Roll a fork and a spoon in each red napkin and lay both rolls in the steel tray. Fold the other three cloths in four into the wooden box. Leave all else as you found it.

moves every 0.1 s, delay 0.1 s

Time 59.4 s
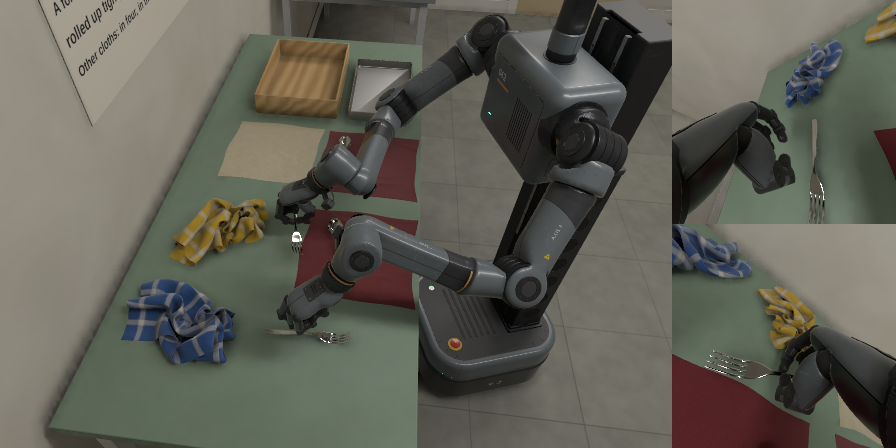C547 R475728467499600500402499522000t517536607i524552609m506545566r487542558e540695543 L485721389500600500592500538008t517471607i525437608m506456575r487460567e591704403

R509495521501503499500e501505518
R509495520e503505517 L501500501500498500500
R508494520500502500500
R508495521500503500500 L500499500500498500500
R509496522500503499500 L500500500500498500500
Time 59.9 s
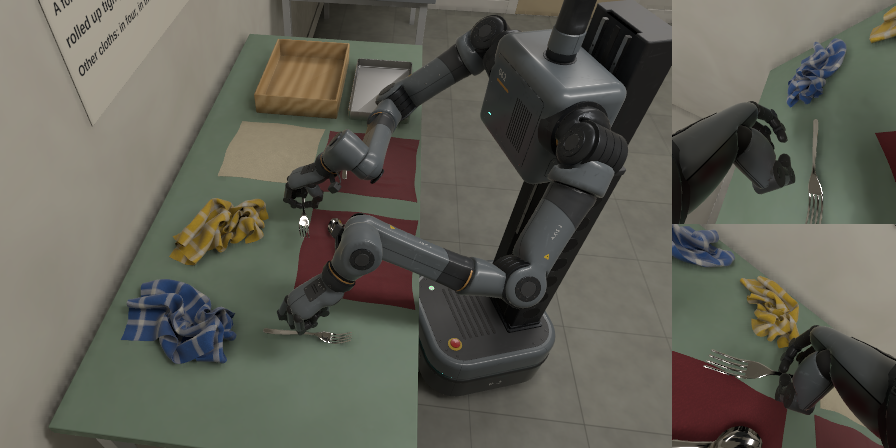C547 R480725477499600500403500526000t517536607i524552609m506545566r487542558e542697551 L485721389500600500591500541008t517471607i525437608m506456575r487460567e592705403

R510498524500503499500 L500501501500495500500
R512500527500504500500 L501502501500492500500
R513502530501504500500 L501502501500490500500
R513503531501504500500 L501502501500489500500
R513503531500504500500e511505526 L500502501500488500500
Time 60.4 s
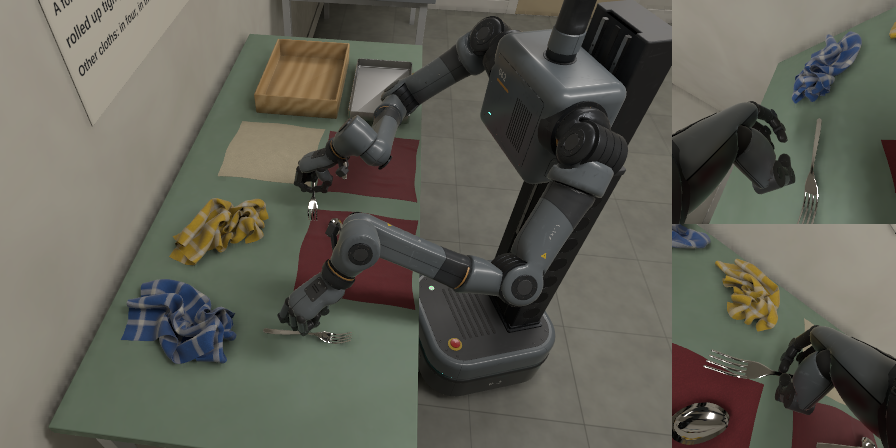C547 R486725492500600500405500532000t517536607i524552609m506545566r487542558e546702562 L486721390500600500585500553008t517471607i525437608m506456575r487460567e591706405

R513503531500504499500 L500503502500488500500
R513503532501504499500 L500503502500489500500
R513503532500504500500 L501503501499489500500e496499503
R513503531500504500500 L501503501499489500500
R513503531501504500500 L501503501500488500500
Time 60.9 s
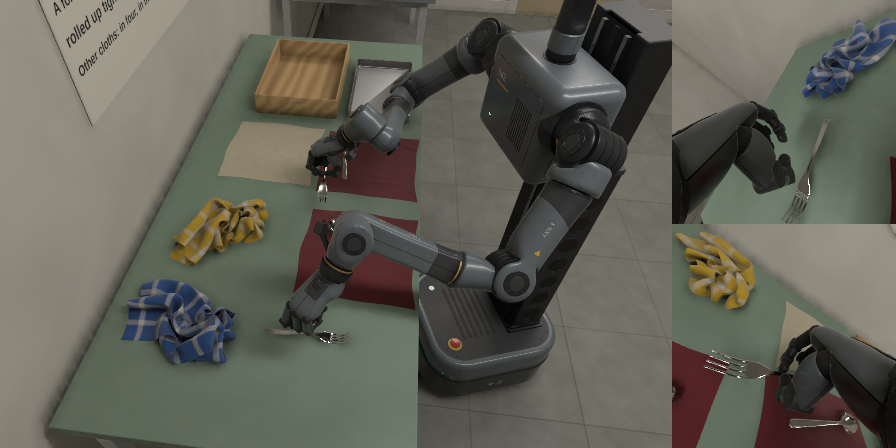C547 R493727509500600499408500539000t517536607i524552609m506545566r487542558e554705576 L486723390500600500571500570008t517471607i525437608m506456575r487460567e588706408

R513503531501504500500 L500503502500488500500
R513503531500504499500 L500503501500489500500
R513503531500504499500e519497525 L500502501500489500500
R514503531500504500500 L501503501500489500500
R513503531501504500500 L501503501500489500500
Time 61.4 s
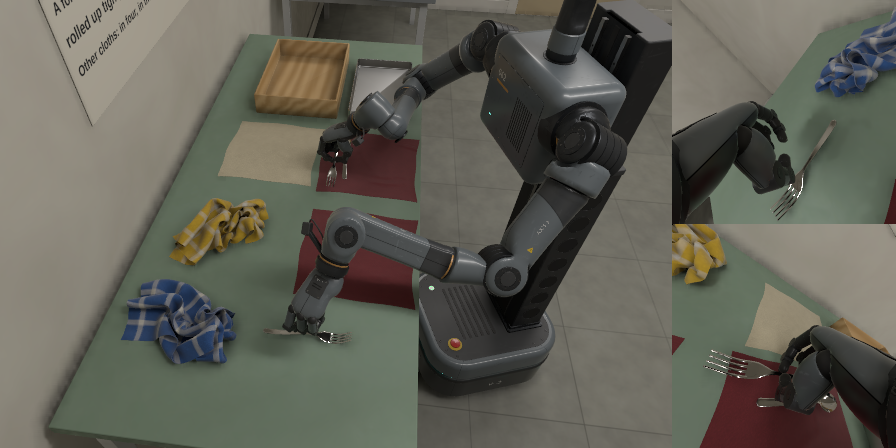C547 R500729526500600500411500546000t517536607i524552609m506545566r487542558e565705589 L486724391500600500555500584008t517471607i525437608m506456575r487460567e585706411

R512502528501504500500 L501503502500488500500
R509503521500503500500 L500505502500486500500
R505504513500502499500 L500508502500484500500
R502504506 L500509502500483499500
R501504501 L500509502500483500500
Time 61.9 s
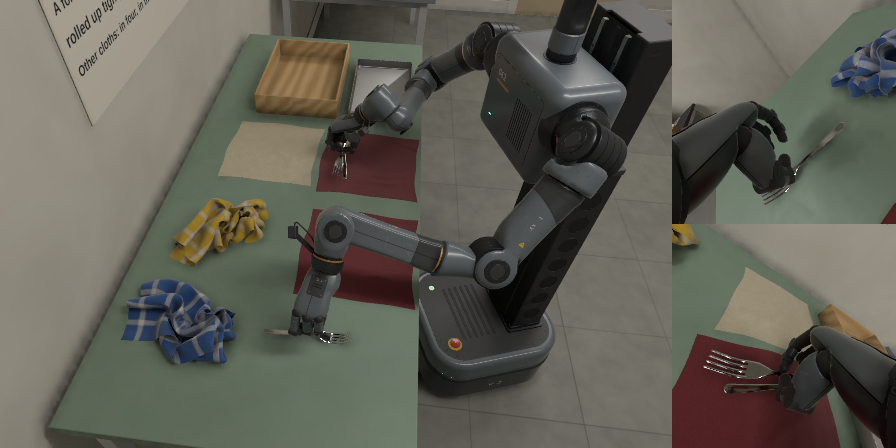C547 R505730538500600500414500550000t517536607i524552609m506545566r487542558e575703599 L486727392499600500531500595008t517471607i525437608m506456575r487460567e581706416

R500503500 L500508502500486500500
R500502500 L500505501500490500500
L501503500500495500500
L501501500500498500500
hold
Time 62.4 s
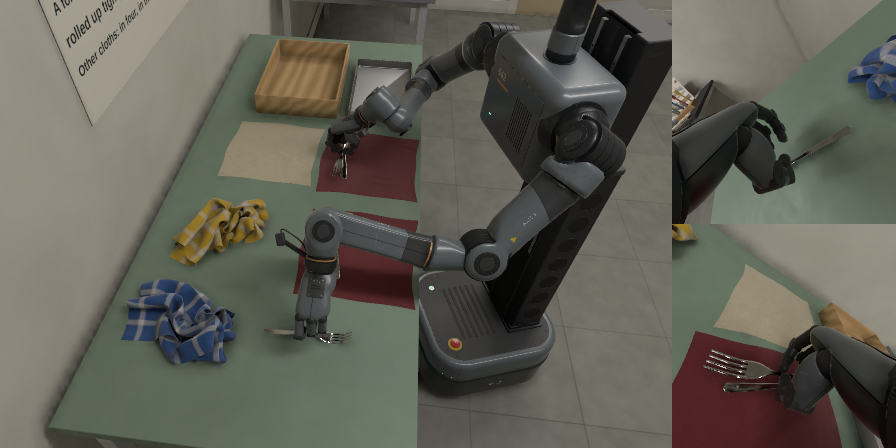C547 R505731538500600500414500550000t517536607i524552609m506545566r487542558e575703599 L486731393500600500512500599008t517471607i525437608m506456575r487460567e577705420

hold
R500501500 L500502500
R500503500 L500505500
R501505500 L500508501
R501505500 L500510501
R500506500 L500511500500499500500
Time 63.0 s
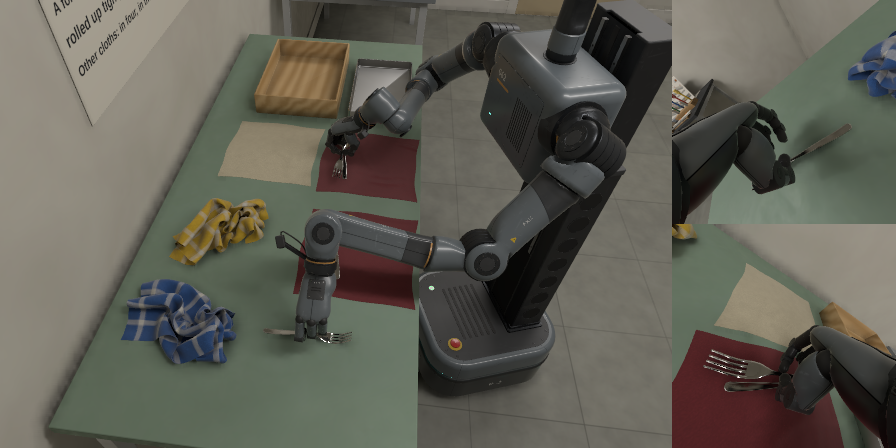C547 R505733538501600500414500550000t517536607i524552609m506545566r487542558e576704599 L486733393500600500512500599008t517471607i525437608m506456575r487460567e578705421

R499506500 L500511500
R500506500 L500512501
R500505500 L501511501
R500504500 L501509500
R500503500 L500506500500499500500
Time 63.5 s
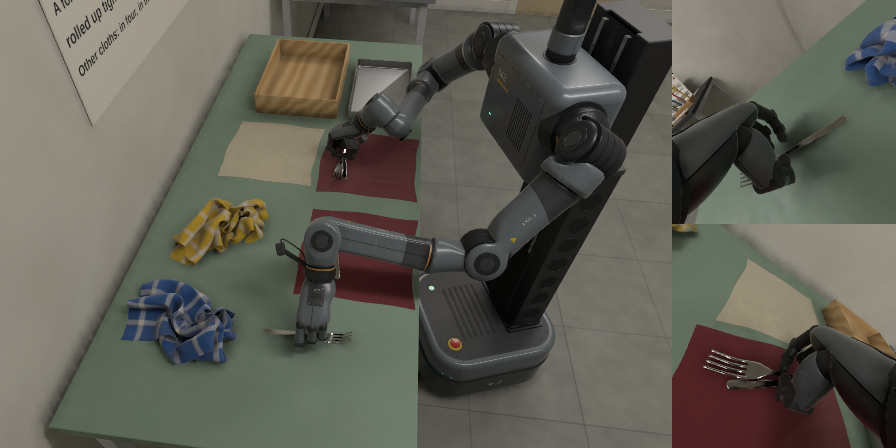C547 R505736538500600500414500550000t517536607i524552609m506545566r487542558e577704599 L486739393500600500511500599008t517471607i525437608m506456575r487460567e578706422

R501502500 L500503500
hold
R500500500
hold
Rr500500501 Lt500498500i500502500
Rt500501500i500499500r500500501 Lt500495500i499504500
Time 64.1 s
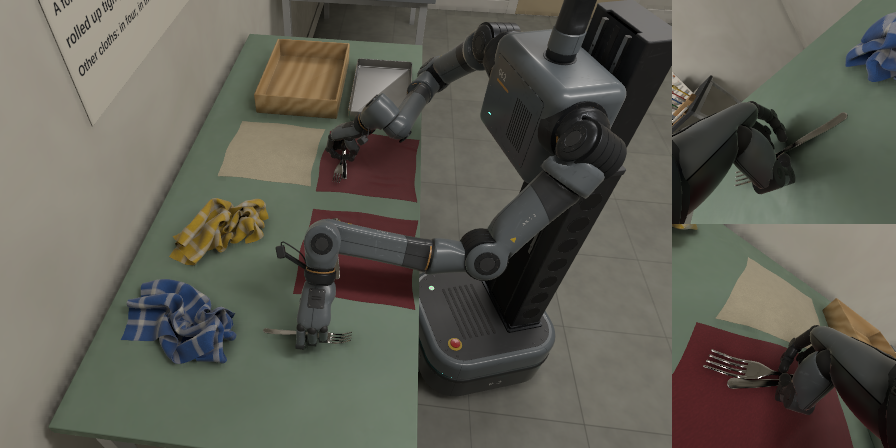C547 R505737538500600500414500550000t517536607i524552609m506545566r487542558e577704599 L486740393500600500510500599007t517470607i525437608m506456575r487460567e578706422

Rt500499500i500501500r500500499
Rt500498500i500502500r500500499 Li500504500
Rt500497500i500503500 Lt500498500i500504500
Rt500497500i500503500 Lt500498500i500504500
Rt500495500i501507500m500499503r500499503 Lt500497500i500504500
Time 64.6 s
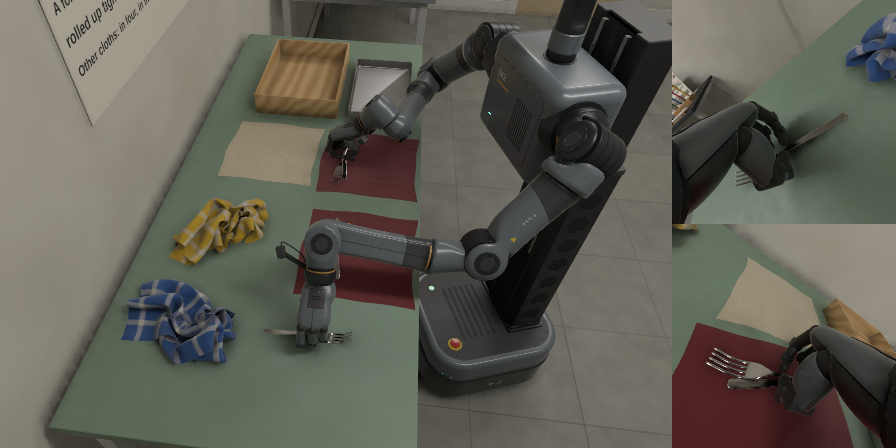C547 R505737538500600500414500550000t517533608i525555609m506545566r487542558e577704599 L486740393500600500510500599000t517465607i525444609m506456575r487460567e578706422

Rt500495500i501508500m500499505r500499505 Lt500496500i500504500
Rt500497500m500500505r500498506 Lt500496500i500504500
Rm500500505r500499505 Lt500499499i500501499
Rr500499504 Lt501497497i500503497m500500497r500500498
Lt501496497r500500497
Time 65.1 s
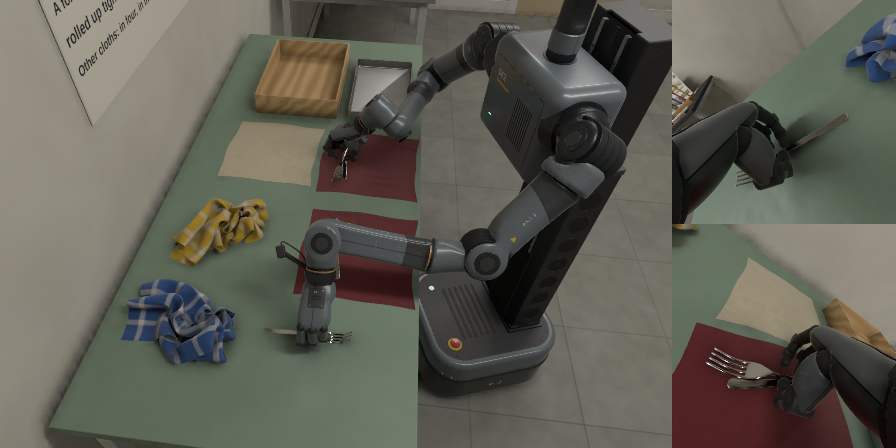C547 R505737538500600500414500550007t517529608i525563609m506544574r487540565e577704599 L486740393500600500510500600000t517463607i524447608m506456574r487460566e578706422

Rm500500501 Li500503499m500500497r500500497
Lt500498500m500500497r500500497
Lt500498502i500501502m500500503r500500503
Lt500497502
Lt500497501
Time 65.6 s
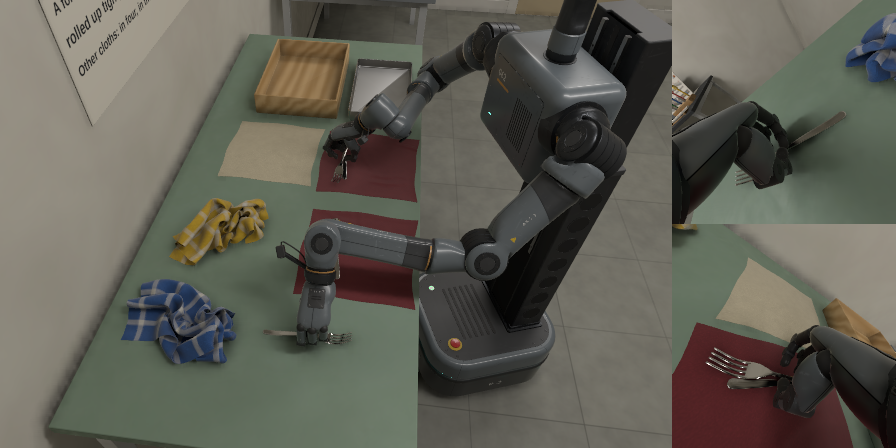C547 R505737538500600500414500550008t517529608i525563609m506544575r487540566e577704599 L486740393500600500510500599000t517460608i524449609m506457574r487460566e578706422

Lt500500499i500501499
R500499499 L500501499t501498498i500503498m500500497r500500497
R500497499 L500499499
R500494500e497497502 L500495500t501496498i500504498m500500497r500500497
R500492500 L500493500m500500497r500500497
R500492500 L500493500m500500497r500500497
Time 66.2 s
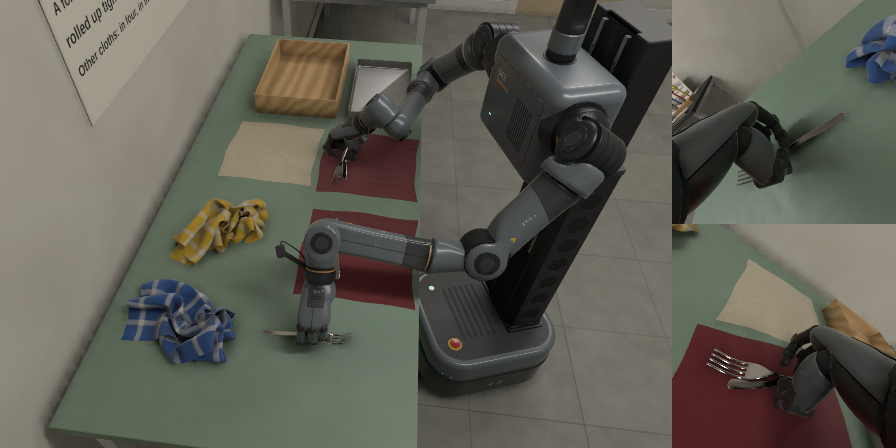C547 R505735538500600500414500550008t517529608i525563609m506544575r487540566e576703599 L486739393500600500510500599000t518460607i524450608m506456571r487460563e578706422

R500492500 L500493500m500500497r500500497
R500492500 L500493500m500500497r500500497
R500492500 L500493500m500500497
R500492500 L500493500m500500497r500499498e500498495
R501492500 L501493500t500499500i500501500m500499498e500498495
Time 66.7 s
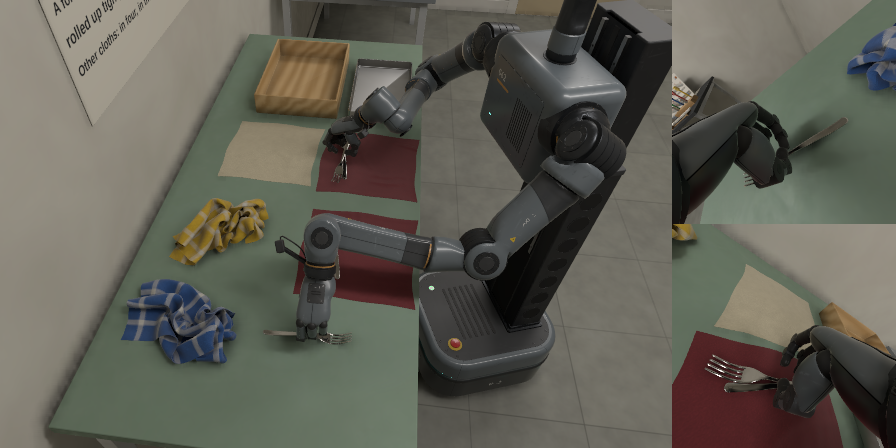C547 R505731538500600500414500550008t517529608i525563609m506544575r487540566e575703599 L486735393500600500510500599000t517460607i524450608m506456566r487460559e577705421

R501493500 L500493500m500499501r500499500
R500493500 L500494500m500500502r500500502
R499494500 L500495500t501498499i500502499m500500503
R500495500 L500496500r500500502
Lm500500501
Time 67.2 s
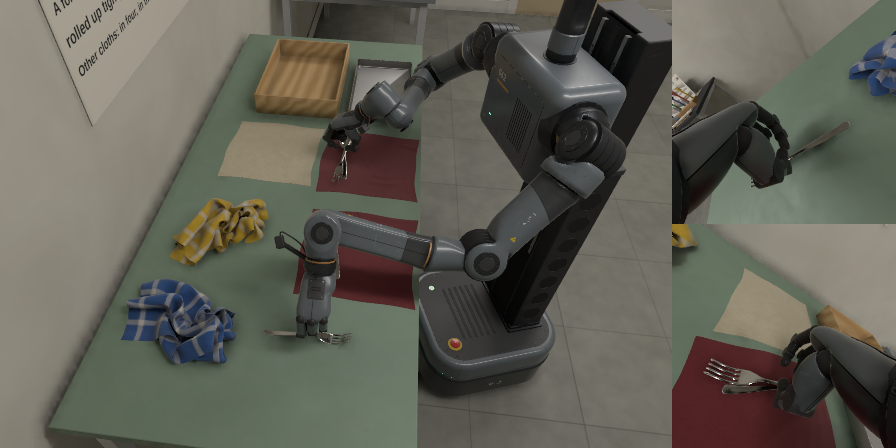C547 R505727538500600500414500550008t517529608i525563609m506544575r487540566e574703599 L486732393500600500510500599000t517461608i524449609m506456567r487459560e577705420

R500499500 Lt500498499i500501499
hold
Lm500500501
hold
L500501500t500501500i500498500m500501502r500501502
L500504500t500507500i501492500m500501504r500501504
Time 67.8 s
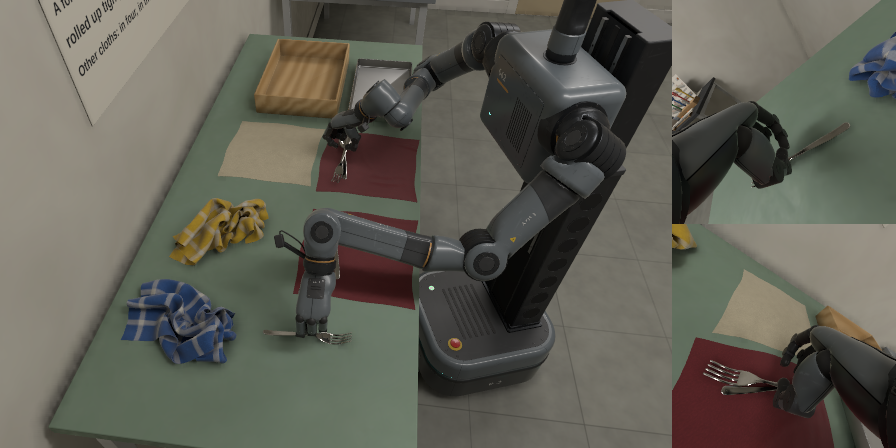C547 R505727538500600500414500550008t517529608i525563609m506544575r487540566e574703599 L486732393500600500510500599000t517461607i524448609m506456569r487459561e577704420

L500507500t500509500i501489500m500500505r500501505
L501508500t501508500m500500504r500500504
L500508500
L500509500t500502500m500500501
L500509500i500499500
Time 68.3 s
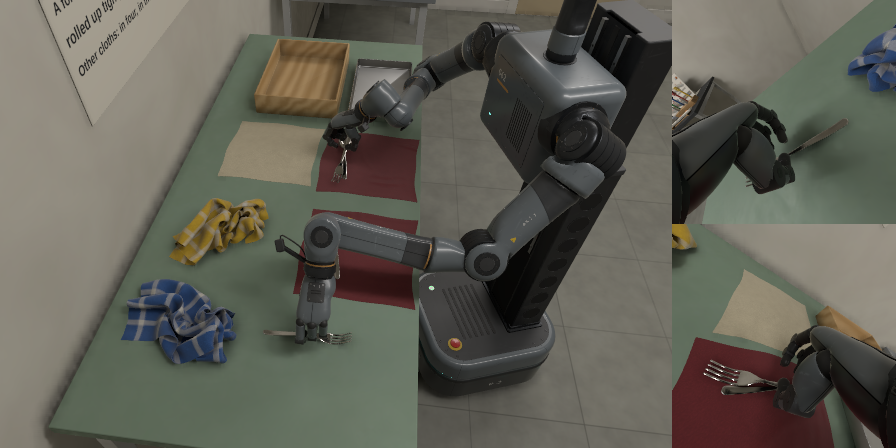C547 R505727538500600500414500550008t517529608i525563609m506544575r487540566e574703599 L486736393500600500510500599007t518470607i525438609m506457574r487460567e578705421

L500509500
L500508500
L501508500
L501507500
L500505500
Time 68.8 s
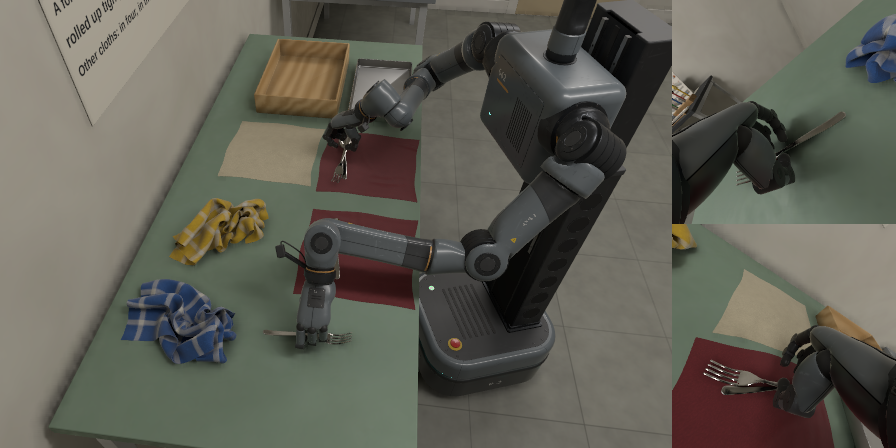C547 R505727538500600500414500550008t517529608i525563609m506544575r487540566e574703599 L486741393500600500510500599007t517470607i525437609m506456575r487459567e578706421

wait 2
L500500500
hold
Lt500497500i500502500
Lt500495500i500504500
Li500504500
Li500505500
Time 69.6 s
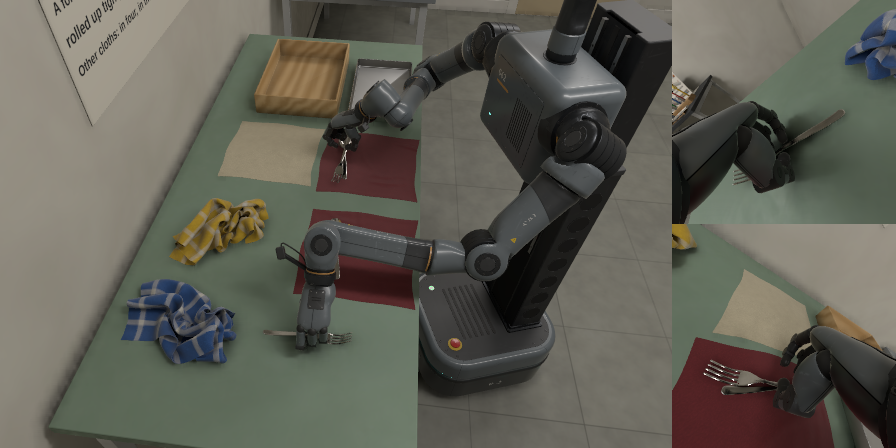C547 R505727538500600500414500550008t517529608i525563609m506544575r487540566e574703599 L486741393500600500510500599003t517467607i525440609m506456575r487459567e578706421

Lt500498500i500504500
Lt500498500i500505500
Lt500497500i500505500
Lt500499500i500499500
Lt500499499i500501499
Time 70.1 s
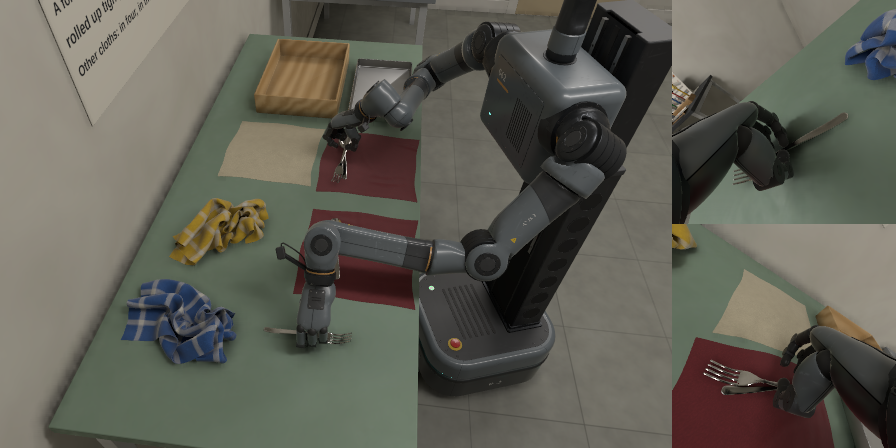C547 R505727538500600500414500550008t517529608i525563609m506544575r487540566e574703599 L486741393500600500510500599000t517464608i525445609m506456575r487459567e578706421

Lt501497498i500503498m500500497r500500497
hold
Lm500500497r500500497
Lt500497499i500503498m500500497r500500497
Lm500500497r500500497
Li500504498m500500497r500500497
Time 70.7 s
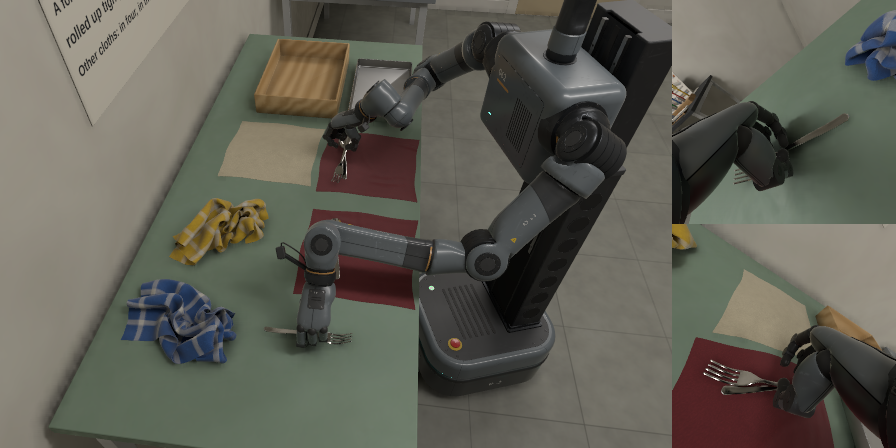C547 R505727538500600500414500550008t517529608i525563609m506544575r487540566e574703599 L486741393500600500510500599000t518463607i525446608m506456571r487459563e578706421

Lm500500497r500500497
L500499500
L500497500m500500497r500499498
L500494500
L500492499
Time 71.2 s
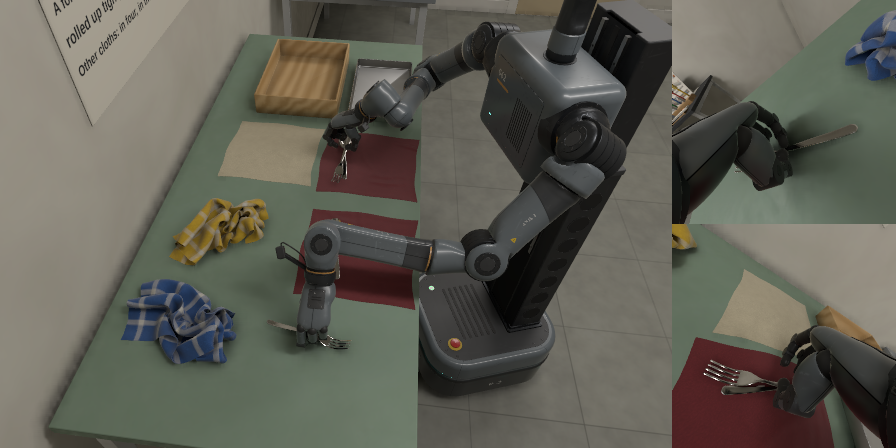C547 R505727538500600500414500550008t517529608i525563609m506544575r487540566e574703599 L486740393500600500510500599000t517463607i524447608m506456566r487459558e578706421

L500492499
L500492500
L500492500t501497499i500503499m500499501r500500501
L500492500
L501492500
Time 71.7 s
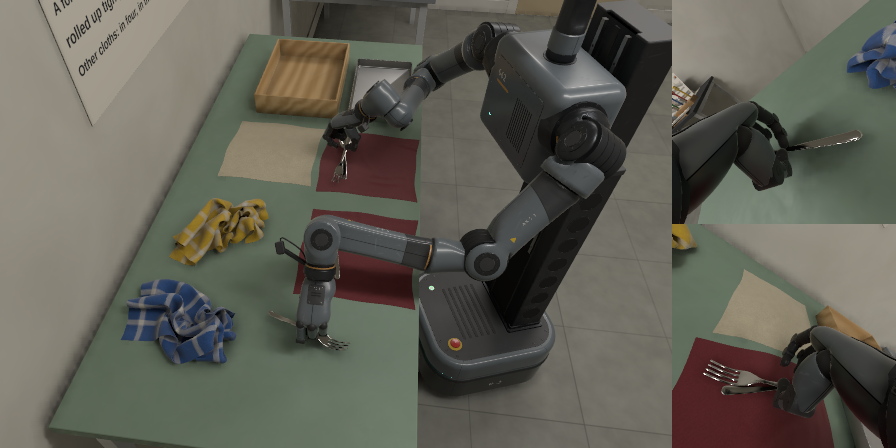C547 R505727538500600500414500550008t517529608i525563609m506544575r487540566e574703599 L486736393500600500510500599000t517463607i524447608m506456565r487458558e578705421

L501492501
L500492501
L499492500
L500494500
L500495500
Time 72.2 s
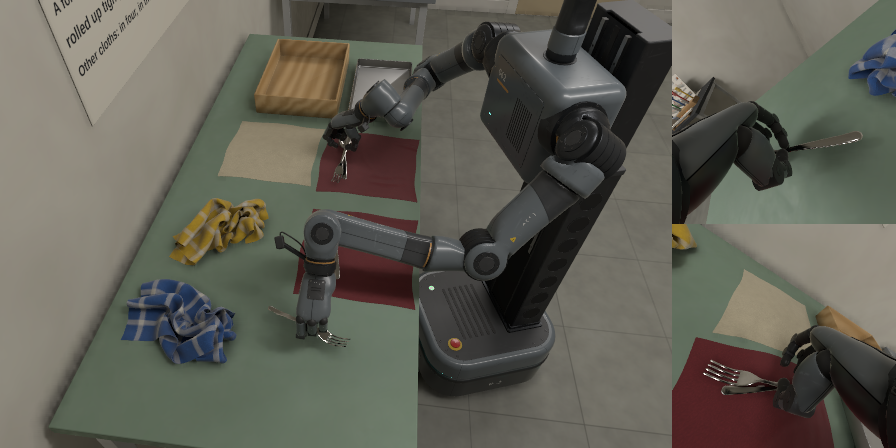C547 R505727538500600500414500550008t517529608i525563609m506544575r487540566e574703599 L486732393500600500510500599000t517463607i524448608m506455566r487458559e577705421

hold
hold
hold
L501498504500503500500
L502495509500506500500
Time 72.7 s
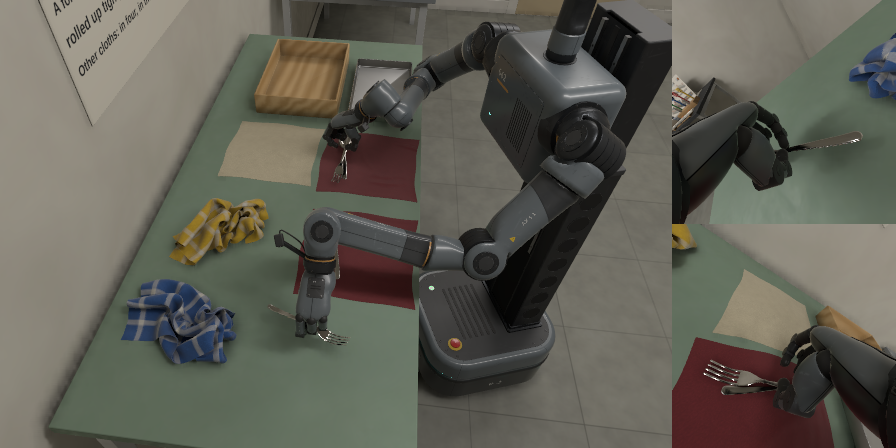C547 R505727538500600500414500550008t517529608i525563609m506544575r487540566e574703599 L486731393500600500511500599000t517463607i524448608m506455566r487458559e577705421

L504493514500509500500
L504491517500511500500
L504491518500512500500
L504490519500512500500
L504492520500512500500
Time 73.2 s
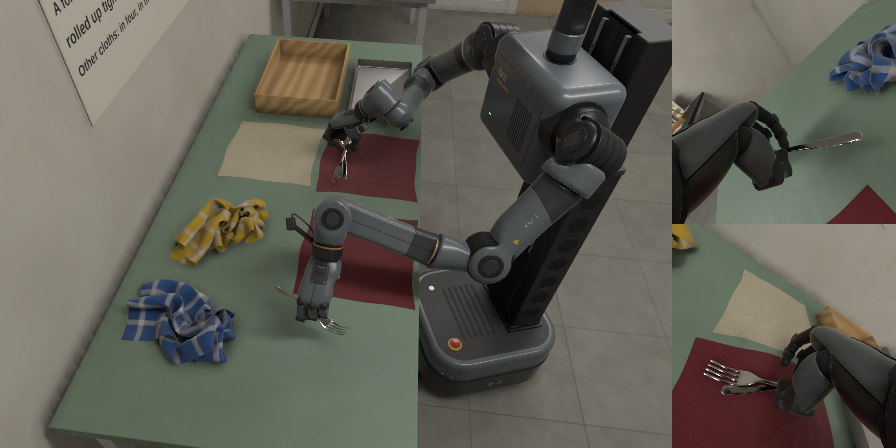C547 R505727538500600500414500550008t517529608i525563609m506544575r487540566e574703599 L488727400500600500527500596000t517463607i524448608m506455566r487458559e580708420

L504494521500513500500e508504497
L505498523500515499500
L505500524500516499500
L506502525500517500500
L506502526500518500500
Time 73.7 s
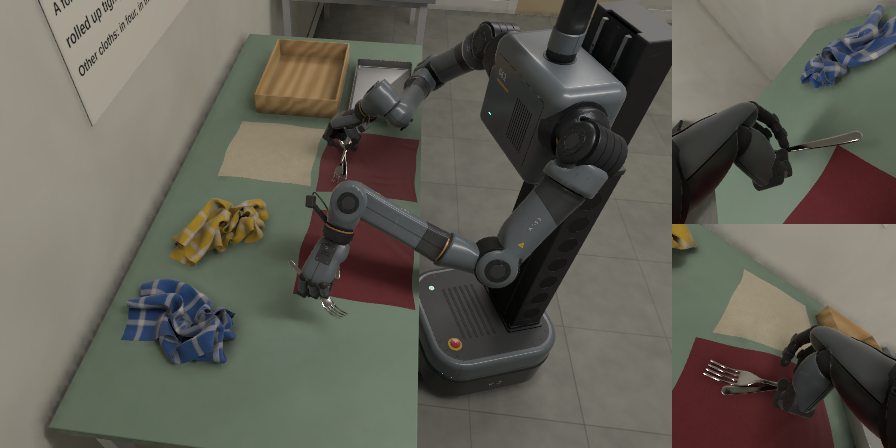C547 R505727538500600500414500550008t517529608i525563609m506544575r487540566e574703599 L490725414500600500554500584000t517463607i524447608m506455566r487458559e587712420

L506503526500517500500
L505503526501517500500
L505503526501517500500
L505503526500517500500
L506503527500517500500
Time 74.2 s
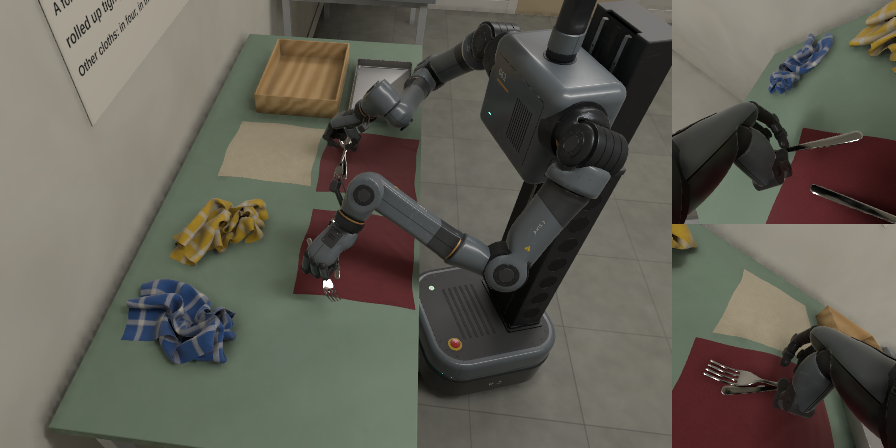C547 R505727538500600500414500550008t517529608i525563609m506544575r487540566e574703599 L493727428500600500578500562000t517463607i524447609m506455566r487458559e593715420

L506503526500517500500
L506503526500517500500
L505503526500517500500e505501495
L505504525501517499500
L504504521501516499500
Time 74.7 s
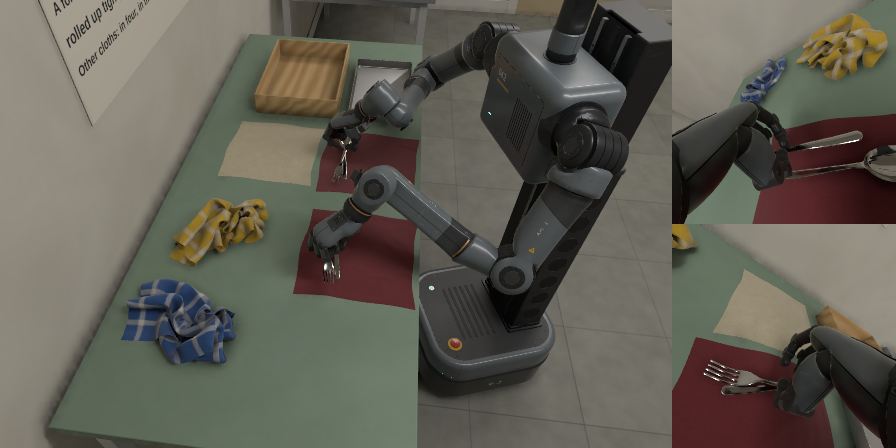C547 R505727538500600500414500550008t517529608i525563609m506544575r487540566e574703599 L496729442500600499594501534000t517463607i524447609m506455566r487458559e596716418

L503505514500510500500
L502506507
hold
L500501500
hold
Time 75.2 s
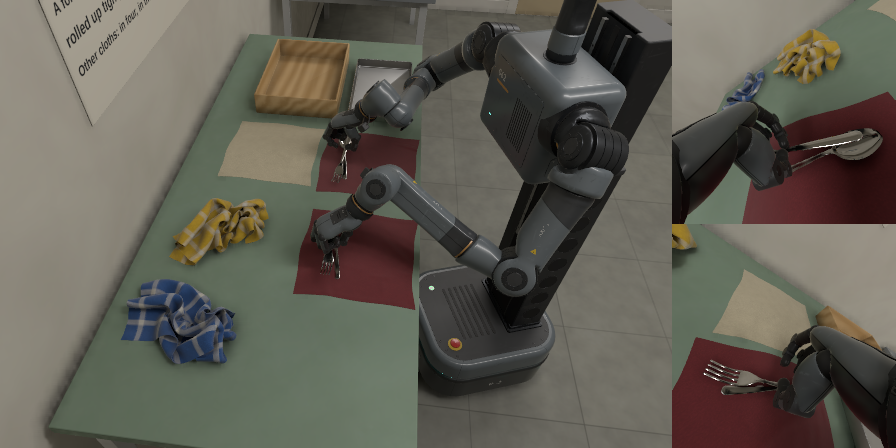C547 R505727538500600500414500550008t517529608i525563609m506544575r487540566e574703599 L497731448500600499597500522000t517463607i524447609m506455566r487458559e597717418

hold
L500502500
L500504500
L501507500
L501508500
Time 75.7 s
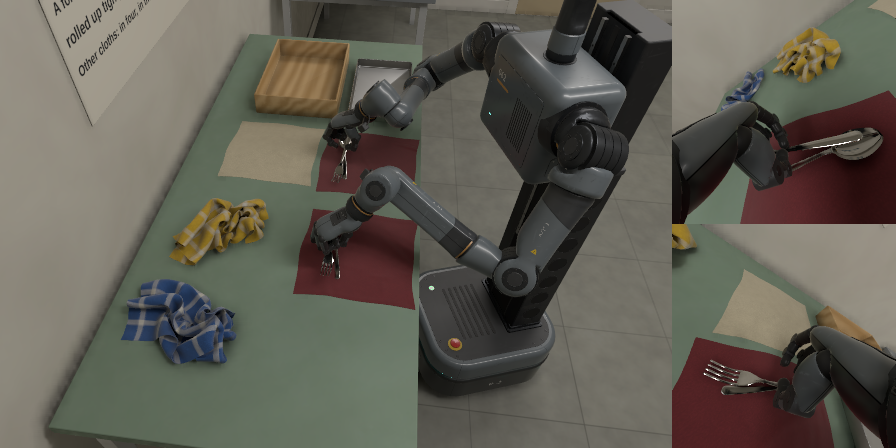C547 R505727538500600500414500550008t517529608i525563609m506544575r487540566e574703599 L497733448500600500597500523000t517463607i524447609m506455566r487458559e598717418

L502509500
L502509499
L501508499
L500505500
L500503500
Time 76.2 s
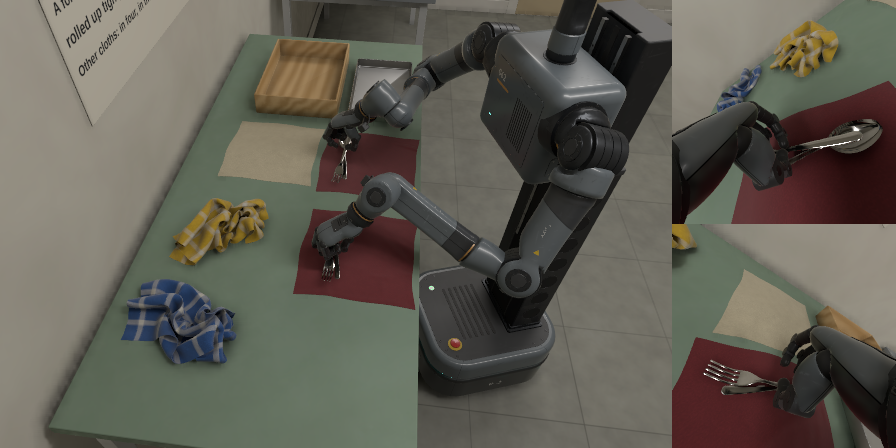C547 R505727538500600500414500550008t517529608i525563609m506544575r487540566e574703599 L498737447500600500597500523000t517463607i524447609m506455566r487458559e600718418

hold
hold
hold
Lt501498500i500502499
Lt500501500i500501500
Li500499500
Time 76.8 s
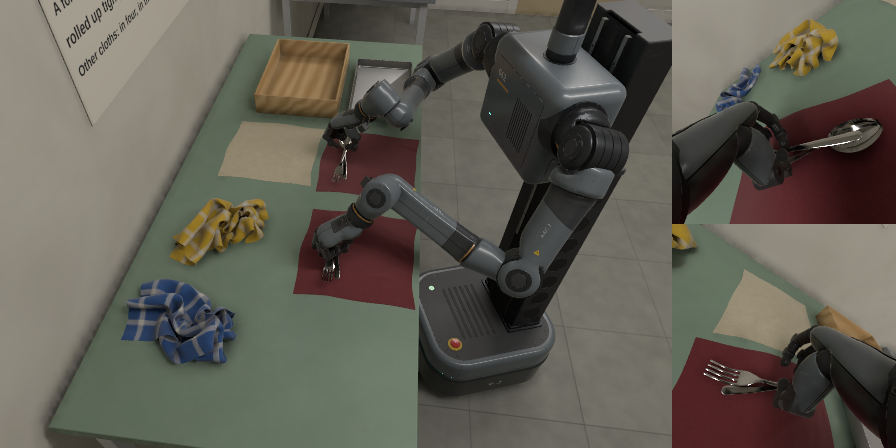C547 R505727538500600500414500550008t517529608i525563609m506544575r487540566e574703599 L498737447500600500597500523000t517463607i524448609m506455566r487458559e600718418

Lt500502500i500498500
Lt500502500i500497500
Lt500503500i500497500
Lt500507500i501492500m500501503r500501503
Lt501505500m500500505r500501505
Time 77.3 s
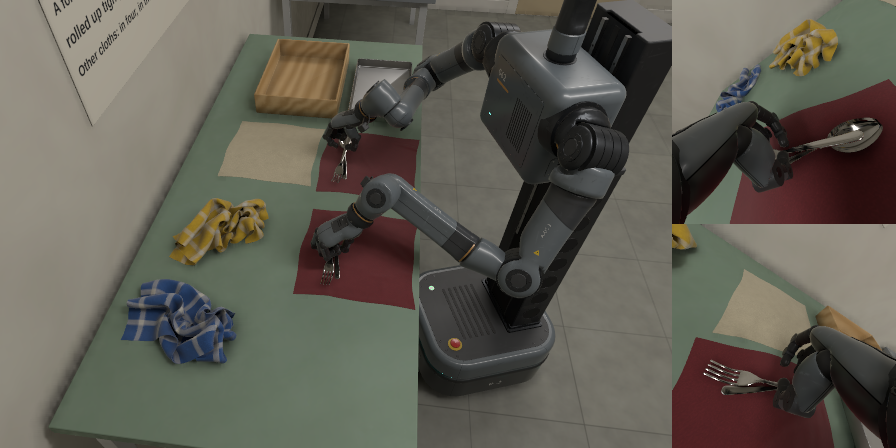C547 R505727538500600500414500550008t517529608i525563609m506544575r487540566e574703599 L498737447500600500597500523002t517468607i525442609m506456567r487459560e600718418

Lm500500506r500501505
Li500498500m500500505r500500504
Lm500500504r500500503
hold
Lm500500501
hold
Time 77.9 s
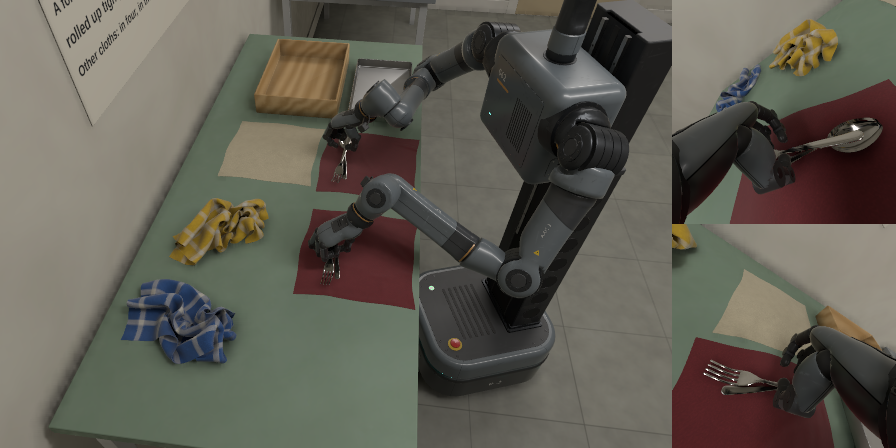C547 R505727538500600500414500550008t517529608i525563609m506544575r487540566e574703599 L498737447500600500597500523008t517471607i525437609m506456575r487460566e600718418

hold
L500496501
L500492500
L500488500
L500486499
L498485495500502500500
L495486490500504500500
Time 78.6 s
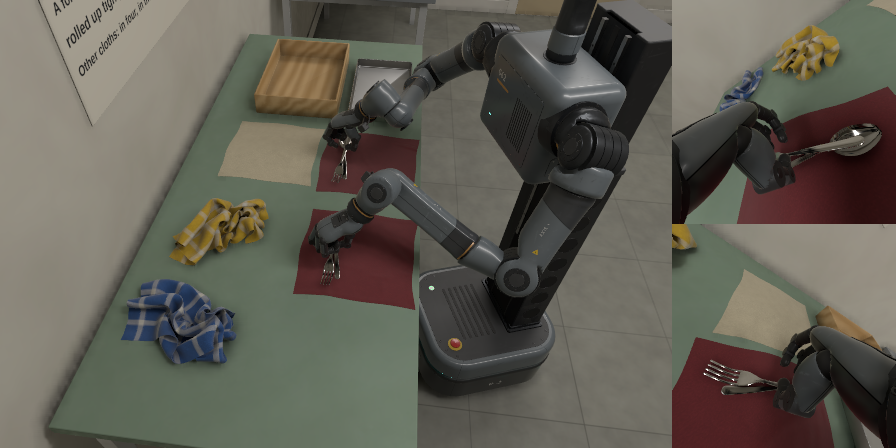C547 R505727538500600500414500550008t517529608i525563609m506544575r487540566e574703599 L498733447500600500597500523008t517471607i525437609m506456575r487460566e599717418

L492488484500507500500
L489489478500509500500
L488489475500510500500
L488490473500510500500
L487490474500511500500
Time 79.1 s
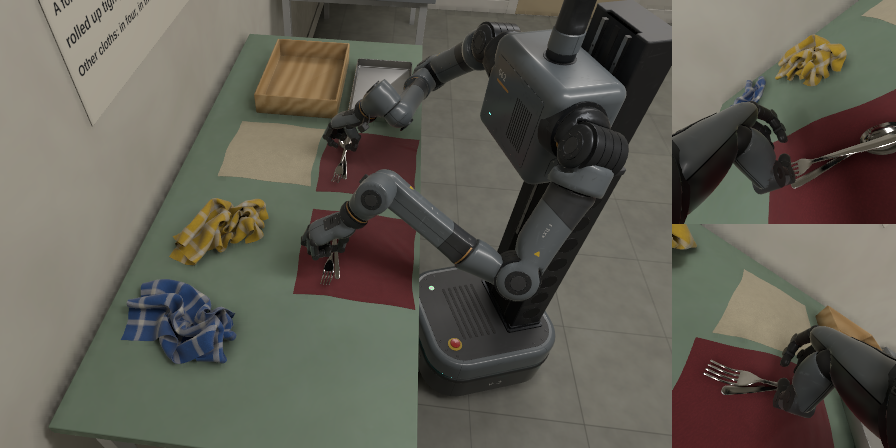C547 R505727538500600500414500550008t517529608i525563609m506544575r487540566e574703599 L493726438500600500600500509008t517471607i525437609m506456575r487460566e596713413

L488490475500511500500
L490492479500508500500
L493495485501505500500
L496497492500503501500
L499498498
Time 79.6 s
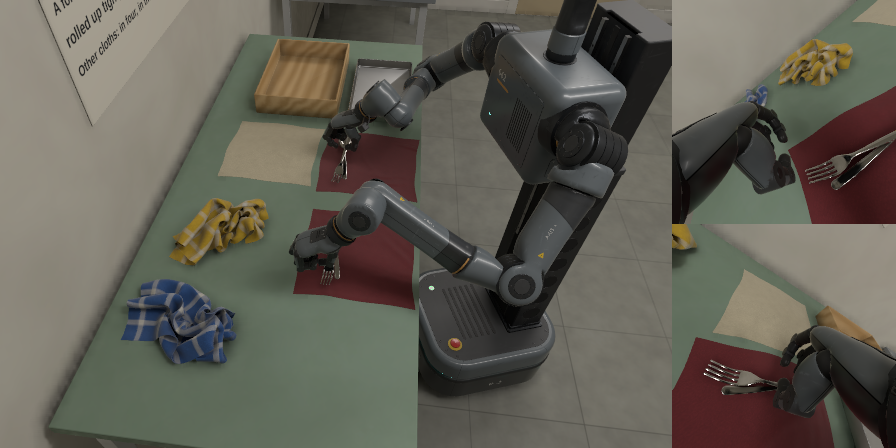C547 R505727538500600500414500550008t517529608i525563609m506544575r487540566e574703599 L488722426501600500600499493008t517471607i525437609m506456575r487460566e592708406

L500500501500500500500
hold
L500499500
R500495500e500493501 L501495500e501494498
R500487500e500485501 L501487500e501486498
